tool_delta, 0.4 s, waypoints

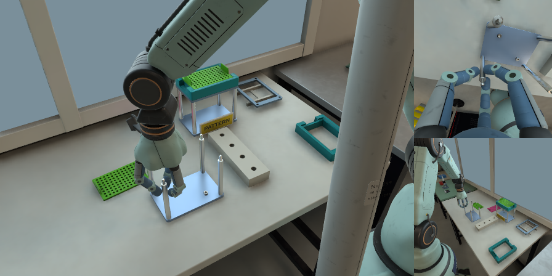R -93 532 488, 0 100 0, 98 0 21, 14, tips 0 -16 147, 15 1 146, -8 11 146. Base. Camera 634, -1 64 77, 100 2 0

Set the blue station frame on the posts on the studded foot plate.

R519528450500500496599t500447499i545534500m448524501 B500500500
